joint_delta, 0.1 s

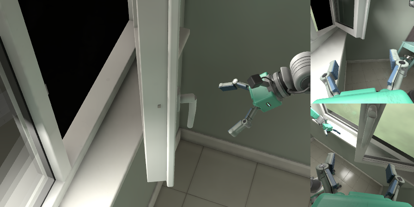R joints 145 59 58 105 130 45 -12, 538 -254 1355, 52 63 -57, 77 -64 0, 116. L joints 115 40 24 97 57 -56 52, 547 190 1076, 21 -97 -10, -91 -23 34, 116. Torso joints 394. Camera 156 350 2355, 42 -40 -81, -71 -71 -1

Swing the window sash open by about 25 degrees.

R500499500499500500500500
